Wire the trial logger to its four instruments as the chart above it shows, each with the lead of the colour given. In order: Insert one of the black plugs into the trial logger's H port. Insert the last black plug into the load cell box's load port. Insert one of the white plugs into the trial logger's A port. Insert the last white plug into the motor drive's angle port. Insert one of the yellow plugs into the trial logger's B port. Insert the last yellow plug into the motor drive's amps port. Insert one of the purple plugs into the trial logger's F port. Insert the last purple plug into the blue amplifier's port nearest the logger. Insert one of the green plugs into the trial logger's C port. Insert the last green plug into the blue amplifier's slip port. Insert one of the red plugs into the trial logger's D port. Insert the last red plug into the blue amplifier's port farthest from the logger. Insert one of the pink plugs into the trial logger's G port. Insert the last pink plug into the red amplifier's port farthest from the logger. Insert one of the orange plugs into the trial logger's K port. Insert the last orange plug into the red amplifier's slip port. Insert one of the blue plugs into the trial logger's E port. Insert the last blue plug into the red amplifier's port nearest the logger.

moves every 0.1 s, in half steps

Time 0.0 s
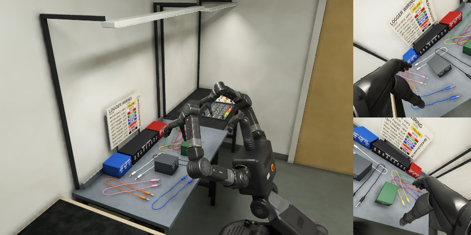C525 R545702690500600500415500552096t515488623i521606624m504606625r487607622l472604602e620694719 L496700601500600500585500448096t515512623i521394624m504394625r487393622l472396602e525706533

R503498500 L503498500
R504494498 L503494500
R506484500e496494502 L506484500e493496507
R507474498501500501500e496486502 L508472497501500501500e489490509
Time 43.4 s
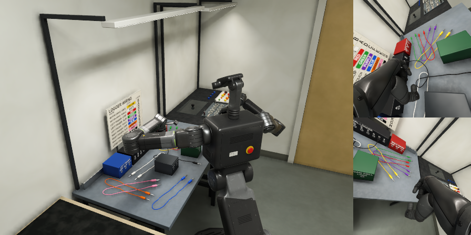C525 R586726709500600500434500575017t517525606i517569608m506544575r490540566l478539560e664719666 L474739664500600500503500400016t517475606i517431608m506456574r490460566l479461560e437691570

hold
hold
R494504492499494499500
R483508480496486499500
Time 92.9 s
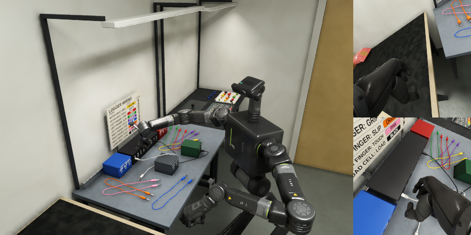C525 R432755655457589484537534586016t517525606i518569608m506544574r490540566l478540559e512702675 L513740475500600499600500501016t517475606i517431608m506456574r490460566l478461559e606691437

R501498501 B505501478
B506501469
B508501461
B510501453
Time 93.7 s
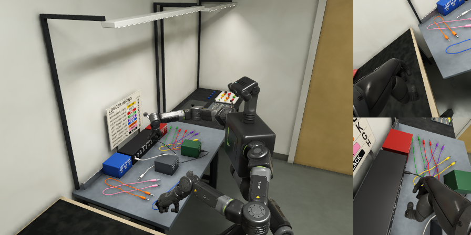C525 R453755692454589496559534573016t517525606i518569608m506544574r490540566l478540559e536702690 L483740497500600500597500475016t517475606i517431608m506456574r490460566l478461559e563691435

B516502423
B516502420
B517501418
B517501418
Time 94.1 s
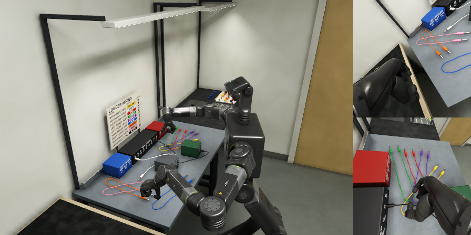C525 R479755719454589507575534557016t517525606i518569608m506544574r490540566l478540559e559702698 L462740523500600500588500452016t517475606i517431608m506456574r490460566l478461559e525691444

B517502419
B516502420
B516501423
B516501425
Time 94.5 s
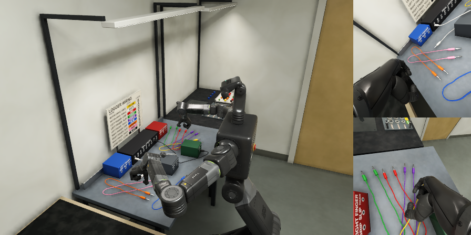C525 R511755740457589518586534537016t517525606i518569608m506544574r490540566l478540559e584702700 L447740553500600500574500433016t517475606i517431608m506456574r490460566l478461559e489691461

B515501429
B513502434
B512502441
B511501447
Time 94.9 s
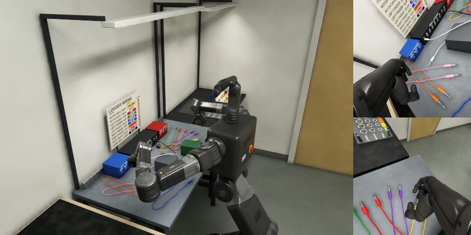C525 R541755751462589526592534519016t517525606i518569608m506544574r490540566l478540559e604702696 L441740581500600500559500419016t517475606i517431608m506456574r490460566l478461559e464691482

B509501455
B507501463
B506501471
B504500480
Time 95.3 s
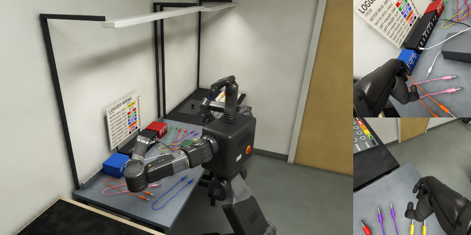C525 R560755754465589530594534508016t517525606i518569608m506544574r490540566l478540559e616702693 L440740597499600500549500413016t517475606i517431608m506456574r490460566l478461559e451691496

B502500490
hold
hold
hold
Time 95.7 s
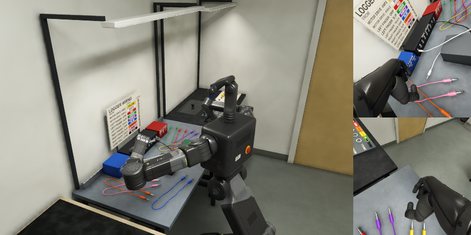C525 R563755754466589531594534507016t517525606i518569608m506544574r490540566l478540559e618702692 L440740599499600500547500412016t517475606i517431608m506456574r490460566l478461559e450691499

hold
hold
R490496491500496500500 L492496488501498499500
R475492480499490501500 L486492474500494497500
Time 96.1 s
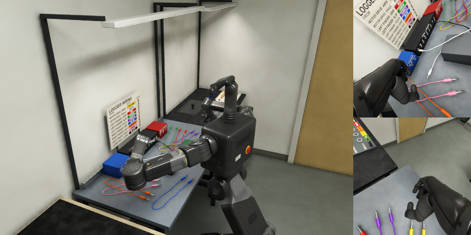C525 R562755754466589530594534507017t517525606i518569608m506544574r490540566l478540559e618702692 L440740599500600500548500412016t517475606i517431608m506456574r490460566l478461559e450691498

R456486463499482501500 L472486450501488496500
R438480449496474502500 L461484433503484494500
R417478436496466502500 L452488413501480496500
R407476430496462502500 L450496403501478499500
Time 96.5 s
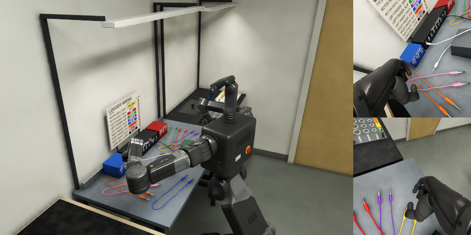C525 R547751743459589520590535525017t517525606i518569608m506544574r490540566l478540559e614703692 L432737584503600501558499419016t517475606i517431608m506456574r490460566l478461559e455687487

R401476424496460502500e459504506 L454504405499478501500
R401474424493458502500e451502507 L463510418499482504500
R400474423493458502500e444502506 L474510442499486504500
R400476426494458500500e438504503 L484510461497490503500
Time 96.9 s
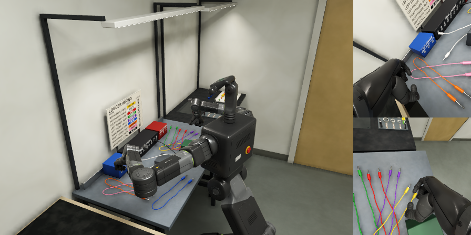C525 R526746726455589504579538549017t517525606i518569608m506544574r490540566l478540559e605704694 L424739569501600501568500426016t517475606i517431608m506456574r490460566l478461559e464682476

R401478424496458502500e434504502 L493506481
R403480423497456500500e431504499 L500502494499498501500
R402482420500454500500e429502495 L501498501
R405484417503452500500e426500493
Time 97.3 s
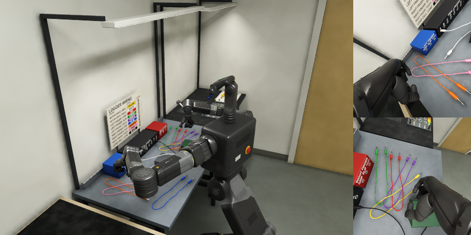C525 R506742710456589489560538571017t517525606i518569608m506544574r490540566l478540559e591705693 L424740567500600500569500427016t517475606i517431608m506456574r490460566l478461559e465681475

R406488416506450500500e429500490
R408492414508448500500e427502485
R408492414509448502500e430500482
R408494414509448502500e430498480
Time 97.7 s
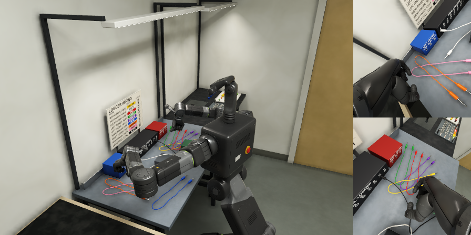C525 R489741694462590480535534588017t517525606i518569608m506544574r490540566l478540559e576705691 L424740567500600500569500427016t517475606i517431608m506456574r490460566l478461559e465681475

R409492416507448504500e429496477
R409492416507448504500e428492473
R408492414506448505500
R409492416506450505500
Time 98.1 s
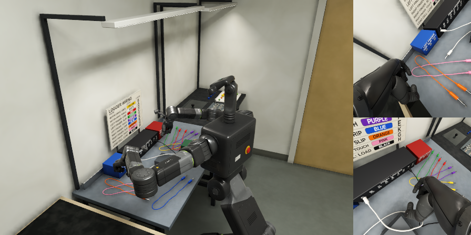C525 R468740674470591471495529596017t517525606i518569608m506544574r490540566l478540559e561703685 L424740567500600500569500427016t517475606i517431608m506456574r490460566l478461559e465681475

R411496414507448507500
R418502415507448507500
R429520414509448508500e450502463
R442538415512450508500e460510464
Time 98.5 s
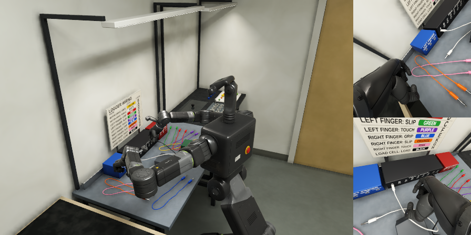C525 R451743656478592467459522589017t517525606i518569608m506544574r490540566l478540559e548703677 L424740567500600500569500427016t517475606i517431608m506456574r490460566l478461559e465681475

R459560417515450508500e473524465
R470576417516450509500e484536467 L503496500
R479588416515450511500e487542467
R482592419515450511500e488544465
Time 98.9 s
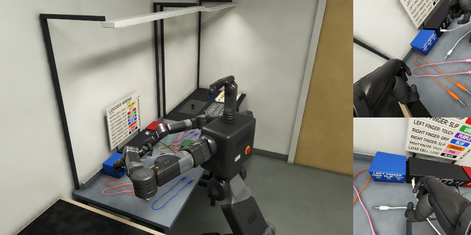C525 R445758639484594470430510570017t517525606i518569608m506544574r490540566l478540559e543709670 L424740567500600500569500427016t517475606i517431608m506456574r490460566l478461559e465681475

R483582426513456512500e491540465
R487572437511462512500e491534468
R492552455506472508500
R497534470503482506500
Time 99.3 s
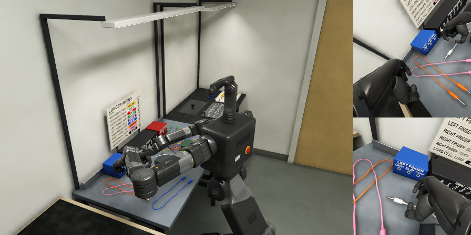C525 R442771627485595473415502552017t517525606i518569608m506544574r490540566l478540559e541715663 L424740567500600500569500427016t517475606i517431608m506456574r490460566l478461559e465681475

R501516487
R501504496500498503500
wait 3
R503498500
R504498501
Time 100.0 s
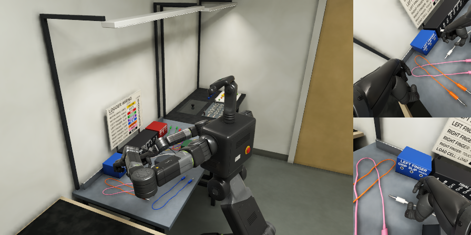C525 R441773626485595473413500549017t517525606i518569608m506544574r490540566l478540559e541717662 L424740567500600500569500427016t517475606i517431608m506456574r490460566l478461559e465681475

R506498503
R506498503 L504496501
hold
hold
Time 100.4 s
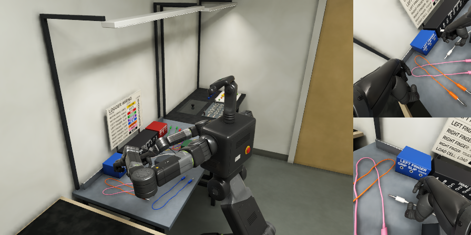C525 R442773626485595473413500549017t517525606i518569608m506544574r490540566l478540559e542717663 L424740567500600500569500427016t517475606i517431608m506456574r490460566l478461559e465681475

L501498501
hold
R500500497
R498506493500498500500
R495514485500496500500
R492524476500496500500
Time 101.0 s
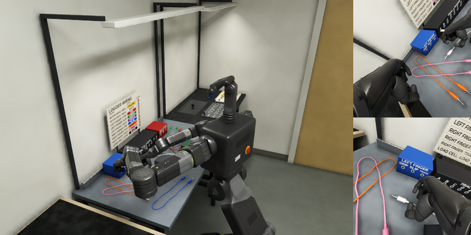C525 R441775624485595473412500548017t517525606i518569608m506544574r490540566l478540559e541718661 L424740568500600500569500427016t517475606i517431608m506456574r490460566l478461559e464681475

R490530475500496500500
R490534478500496500500
R494532486500496500500
R500530492
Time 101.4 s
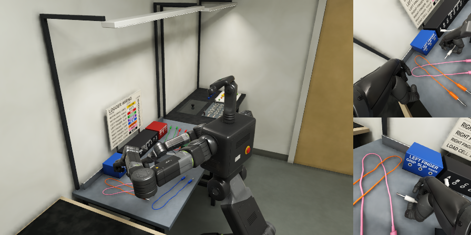C525 R439782620486595472411501545017t517525606i518569608m506544574r490540566l478540559e539721655 L424740567500600500569500427016t517475606i517431608m506456574r490460566l478461559e464681475

R501522499i500499500
R503514500t500505499i500495498m500500499r500500499l501500499
R501508501t500502500i500498500m499500500r500499500l501500500
Rt500504499i500496499m500500499r500500499
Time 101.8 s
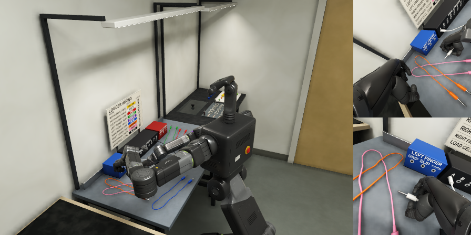C525 R439786620486595472411500545012t517528606i518566607m506544574r490540566l479540559e539722654 L424740568500600500569500427016t517475606i517431608m506456574r490460566l478461559e464681475

Rt501510497i502491497m500500497r500500497l500500498
Rt501514495i502487494
Rt501514495i502487494m500500497r500500497l501500497
Rt502517491i503484491m500500497r500500497l501501498
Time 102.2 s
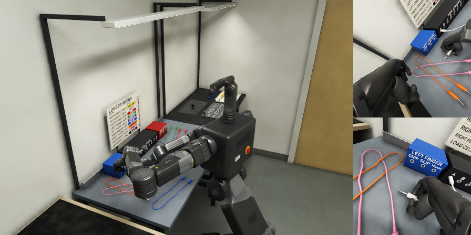C525 R439786620486595472411500545001t518535604i519560605m506544571r490540563l479540557e539722653 L424740568500600500569500427016t517475606i517431608m506456574r490460566l478461559e464681475

Rt502517491m500500497l501501498
Rt502519489i504481489m500500497r500500497l500500498
Rt502519489i504480488m500500497l500500498
Rt502519488i504479487m500500497r500501497l500500498
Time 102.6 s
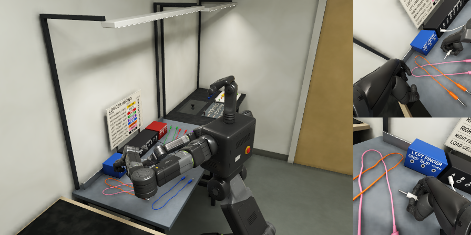C525 R439786620486595472411500545000t518537605i518560607m506544567r490540560l479540554e539722653 L424740567500600500569500427016t517475606i517431608m506456574r490460566l478461559e464681475

Ri505479486m500500497l500501498
R503498500
R503494500m500501498r500501498l500501498
R503484500
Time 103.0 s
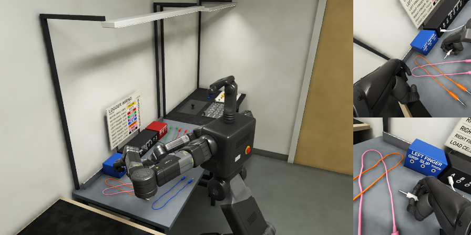C525 R439785620486595472411500545000t518537605i518559607m506544564r490541557l479541552e539722654 L424740567500600500569500427016t517475606i517431608m506456574r490460566l478461559e464681475

R506464503501502501500e499482516
R510444504i505479485r499501499e501476525
R516420509500504503500e505470537
R522402512500506503500e509464543
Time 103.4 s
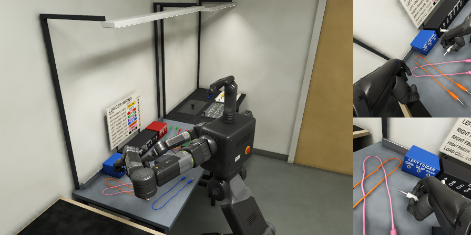C525 R440777620485595473411499546000t518537605i518559607m506545563r490542556l478542551e540718659 L424740567500600500569500427016t517475606i517431608m506456574r490460566l478461559e464681475

R528386514502508504500e511456548
R533376517503510506500e511452545
R538372521503510506500e514450545
R542374525503512506500e515450540
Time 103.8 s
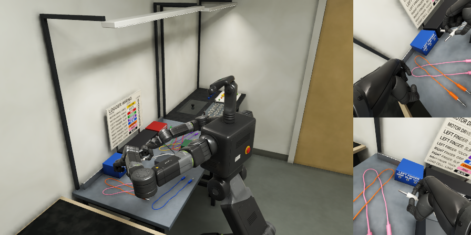C525 R446751624479595476415495553000t518537605i518559607m506545563r490542556l478542551e543709669 L424740568500600500569500427016t517475606i517431608m506456574r490460566l478461559e464681475

R550378529505514507500e516450539
R557382530505518507500e519448539
R564396533507520507500
R570412539509522508500
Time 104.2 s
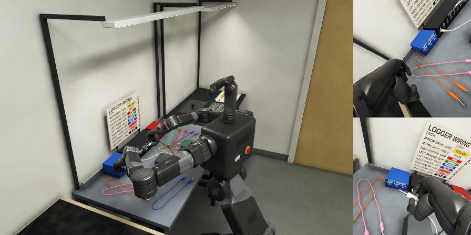C525 R456728630472594483423488562000t518537605i518559607m506545563r490542556l478542551e547699677 L424740568500600500569500427016t517475606i517431608m506456574r490460566l478461559e464682475

R570438539509520508500
R564460536506520508500
R551484530506516505500
R537498522504512504500
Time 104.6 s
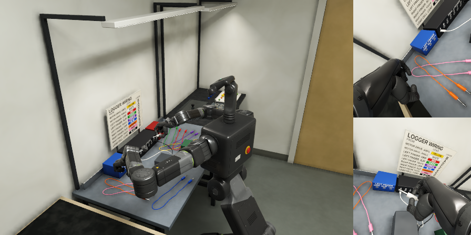C525 R469719638464593492433480571000t518537605i518559607m506545563r490542556l478542551e554697683 L424740568500600500569500427016t517475606i517431608m506456574r490460566l478461559e465682475

R520504510
hold
hold
hold
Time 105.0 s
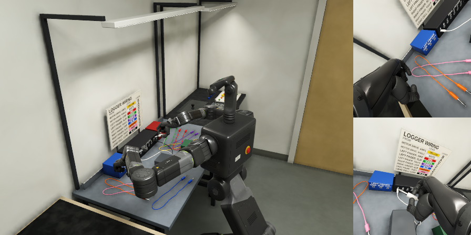C525 R471720639463593493434479573000t518537605i518559607m506545563r490542556l478542551e556698684 L424740567500600500569500427016t517475606i517431608m506456574r490460566l478461559e465682475

B496499497
B486494490
B472489480
B459485471
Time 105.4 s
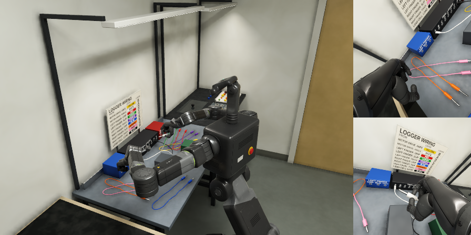C525 R481721641464593495437480575000t518537605i518559607m506545563r490542556l478542551e565698682 L431741571501600500566499425016t517475606i517431608m506456574r490460566l478461559e468681476

R517492496 B451483465
B449482464
B453483467
B462486473
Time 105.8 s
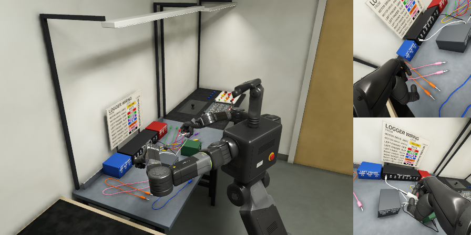C525 R511719638462593499446479581000t518537605i518559607m506545563r490542556l478542551e597698672 L454739574499600500558501418016t517475606i517431608m506456574r490460566l478461559e479681478

B476491482
Rt502519488i505479484r500501500
hold
hold
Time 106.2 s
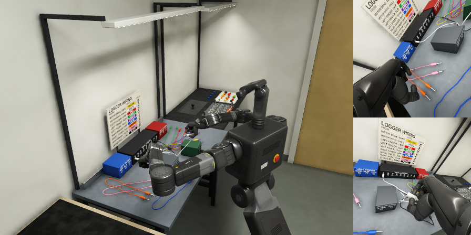C525 R516720639463593500447479582000t518537605i518559607m506545563r490543556l478542551e606698668 L457740576500600500556500417016t517475606i517431608m506456574r490460566l478461559e482682479

hold
hold
hold
hold
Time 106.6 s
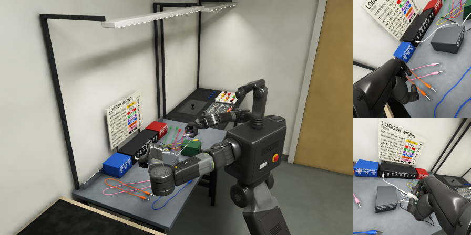C525 R516720639463593500447479582000t518537605i518559607m506545563r490543556l478542551e606698669 L457740576500600500556500417016t517475606i517431608m506456574r490460566l478461559e482681478

hold
hold
R503512500497506497500 L502502515500506500500
R506526497493514496500 L507504534500514500500
